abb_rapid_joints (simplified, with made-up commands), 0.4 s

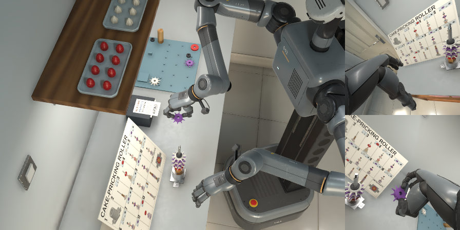R joints 91 49 -93 119 56 -85 117, 554 -32 1069, 1 1 -100, 92 -39 1, 15, tips 17 24 108, 26 67 109, 6 44 65, -13 42 58. L joints 22 93 -35 131 50 -54 61, 530 300 1049, 1 0 -100, -100 0 -1, 96, tips 17 13 122, 29 -106 123, 6 -107 125, -18 -107 121. Torso joints 736. Base. Camera 841 835 2437, -16 -53 -83, -96 28 1
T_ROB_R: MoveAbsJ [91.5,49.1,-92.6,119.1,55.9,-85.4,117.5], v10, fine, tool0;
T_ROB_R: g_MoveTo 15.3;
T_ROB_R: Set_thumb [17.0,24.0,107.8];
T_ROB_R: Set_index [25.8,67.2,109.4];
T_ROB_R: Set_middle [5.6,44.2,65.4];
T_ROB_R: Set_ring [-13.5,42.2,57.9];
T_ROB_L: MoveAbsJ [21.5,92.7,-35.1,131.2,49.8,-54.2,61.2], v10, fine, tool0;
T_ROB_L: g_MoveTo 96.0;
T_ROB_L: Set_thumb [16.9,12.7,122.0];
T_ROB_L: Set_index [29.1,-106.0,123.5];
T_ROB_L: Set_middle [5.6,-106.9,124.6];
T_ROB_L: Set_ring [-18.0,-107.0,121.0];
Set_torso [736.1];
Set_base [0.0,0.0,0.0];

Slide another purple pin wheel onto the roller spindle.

T_ROB_R: MoveAbsJ [94.2,38.2,-90.0,109.3,59.0,-85.4,114.0], v200, fine, tool0;
T_ROB_R: g_MoveTo 0.7;
T_ROB_R: Set_thumb [17.3,26.1,107.3];
T_ROB_R: Set_index [25.8,62.3,107.6];
T_ROB_R: Set_middle [5.6,44.2,66.1];
T_ROB_R: Set_ring [-13.4,42.2,57.8];
T_ROB_L: MoveAbsJ [21.6,92.7,-35.0,131.2,49.9,-54.2,61.2], v10, fine, tool0;
